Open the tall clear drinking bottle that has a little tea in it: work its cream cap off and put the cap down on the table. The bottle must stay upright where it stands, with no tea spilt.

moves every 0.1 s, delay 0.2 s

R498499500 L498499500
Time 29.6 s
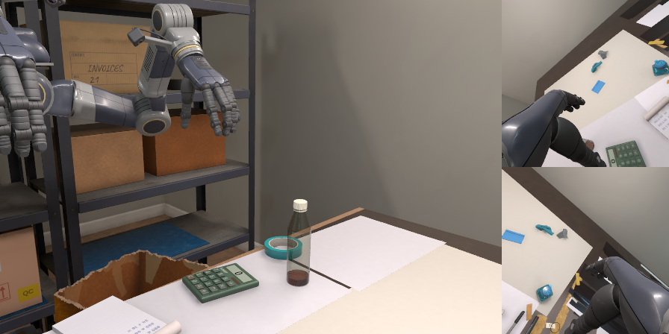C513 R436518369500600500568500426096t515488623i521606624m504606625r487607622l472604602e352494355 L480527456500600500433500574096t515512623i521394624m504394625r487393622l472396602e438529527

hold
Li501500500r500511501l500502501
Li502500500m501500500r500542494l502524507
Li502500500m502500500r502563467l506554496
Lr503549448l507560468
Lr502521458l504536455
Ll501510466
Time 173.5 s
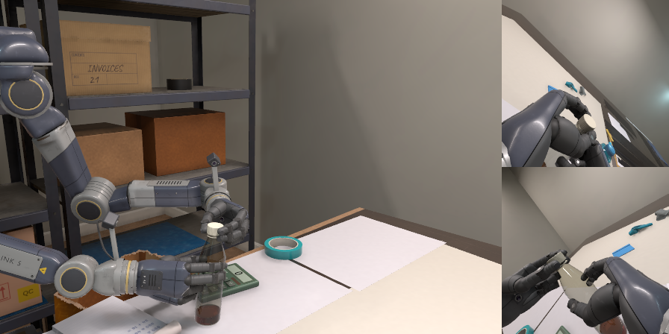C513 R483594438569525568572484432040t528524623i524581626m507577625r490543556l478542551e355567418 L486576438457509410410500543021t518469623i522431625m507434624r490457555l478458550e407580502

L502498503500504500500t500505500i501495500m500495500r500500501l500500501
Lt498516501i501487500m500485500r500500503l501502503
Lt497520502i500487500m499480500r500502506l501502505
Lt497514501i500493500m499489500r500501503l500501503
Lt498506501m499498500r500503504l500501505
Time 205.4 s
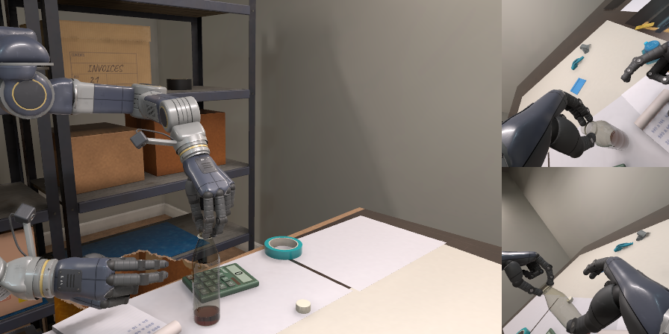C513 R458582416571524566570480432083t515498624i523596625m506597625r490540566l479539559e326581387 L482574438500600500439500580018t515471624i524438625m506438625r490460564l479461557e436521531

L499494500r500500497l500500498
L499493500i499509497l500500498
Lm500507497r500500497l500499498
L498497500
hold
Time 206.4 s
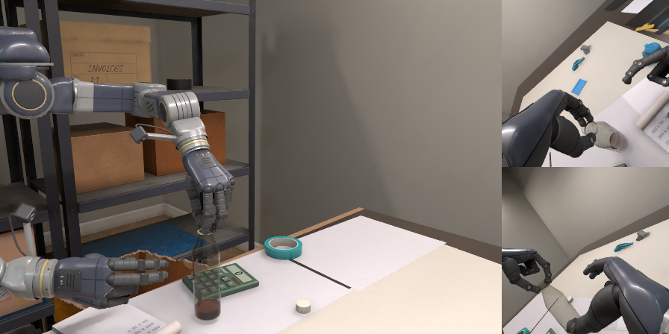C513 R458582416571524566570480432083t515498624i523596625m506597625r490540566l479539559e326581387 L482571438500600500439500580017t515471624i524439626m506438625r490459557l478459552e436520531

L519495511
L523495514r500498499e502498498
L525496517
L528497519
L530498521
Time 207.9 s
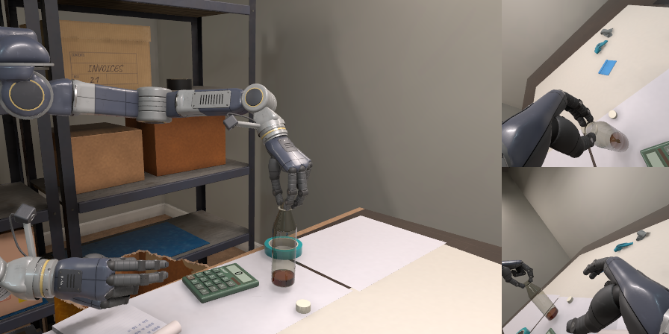C513 R458582416571524566570480432083t515498624i523596625m506597625r490540566l479539559e326581387 L524570467500600500439500580017t515471624i524439626m506438625r490457556l478458551e441523524

L511503513
L508504511
L504504506
L500503501
L498502500
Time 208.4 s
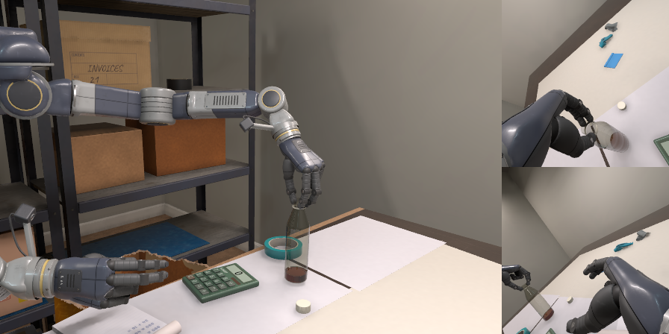C513 R458582416571524566570480432083t515498624i523596625m506597625r490540566l479539559e326581387 L532572475500600500439500580017t515471624i524439626m506438625r490457556l478458551e444524519

L498502500
hold
hold
Lt502488497i498507498m500505499
Lt501496499i499502499m500502499
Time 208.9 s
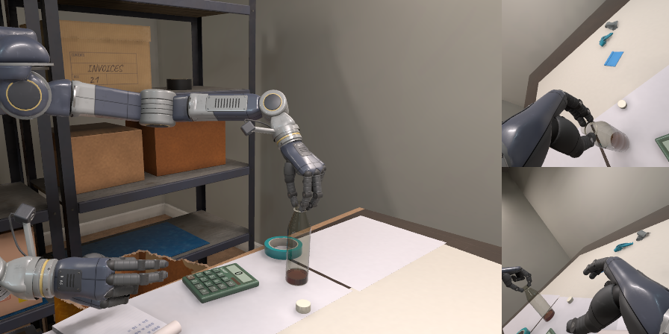C513 R458582416571524566570480432083t515498624i523596625m506597625r490540566l479539559e326581387 L532574475500600500439500580017t515471624i524439626m506438625r490457556l478458551e444525519

Lt500501500i500499500m500499500
Lt500502500i501498500m500498500
Lt500503500i500497500m500497500
Lt500504500i500496500m500496500
Lt500511500i500487500m500488500r500502504l500502504
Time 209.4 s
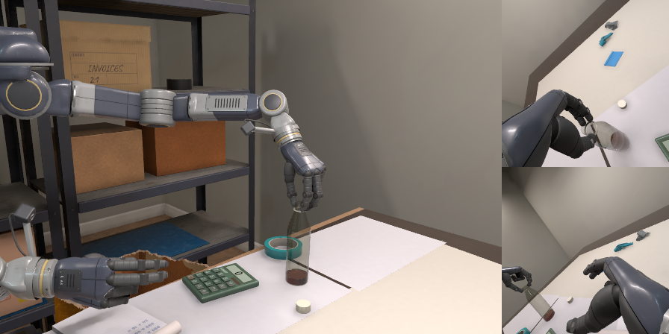C513 R458582416571524566570480432083t515498624i523596625m506597625r490540566l479539559e326581387 L532574475500600500439500580021t515473624i524437626m506437625r490457556l478458551e444525519

Ll500501503
Lr500502506l501502505
Lt500501500l500500503
L498497500t500501500i499497500m500497500r500500504l500500503
L497487501t500503500i499496500m500495500r500500502l500500502
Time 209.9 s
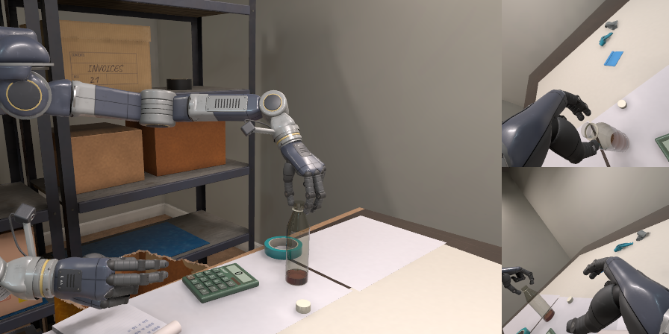C513 R458582416571524566570480432083t515498624i523596625m506597625r490540566l479539559e326581387 L532574475500600500439500580044t515484624i524424626m506425625r490459560l478460555e444525519

L496476502r500500502
L492467503i500498500r500500502
L487463505l501500501e495482511
L481463508r500501501e490481517
L477467510
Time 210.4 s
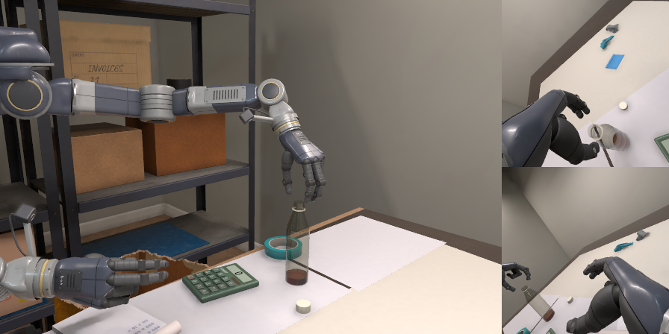C513 R458582416571524566570480432083t515498624i523596625m506597625r490540566l479539559e326581387 L531566476500600500439500580052t515486624i523420626m506420625r490459565l478460558e444521521

L478473510l500501501
L481480508
L488490504
L495496501
hold
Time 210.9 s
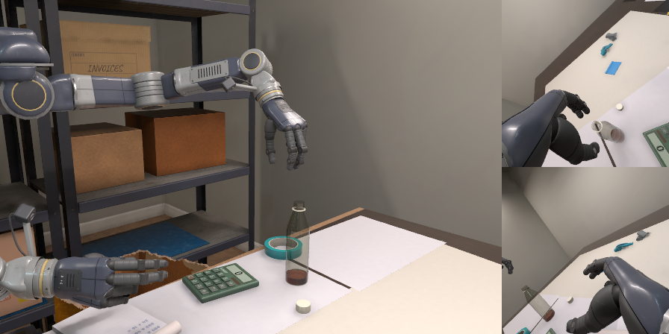C513 R458582416571524566570480432083t515498624i523596625m506597625r490540566l479539559e326581387 L521550481500600500439500580052t515487624i523420626m506419625r490460566l479461559e437514531

hold
hold
hold
hold
hold
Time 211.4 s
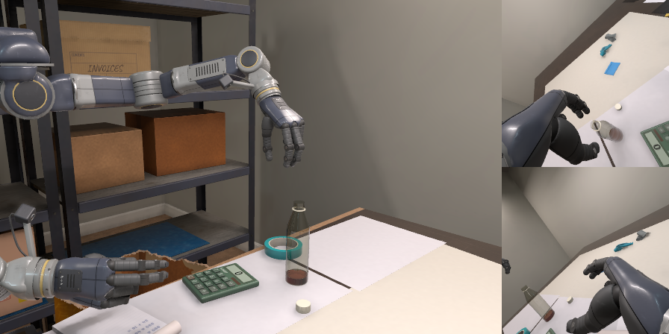C513 R458582416571524566570480432083t515498624i523596625m506597625r490540566l479539559e326581387 L520549481500600500439500580052t515487624i523420626m506419625r490460566l479461560e436514531

hold
hold
hold
hold
hold
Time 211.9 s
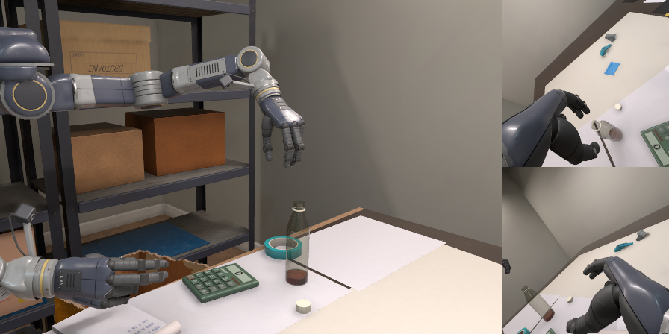C513 R458582416571524566570480432083t515498624i523596625m506597625r490540566l479539559e326581387 L520549481500600500439500580052t515487624i523420626m506419625r490460566l479461560e436514531

done
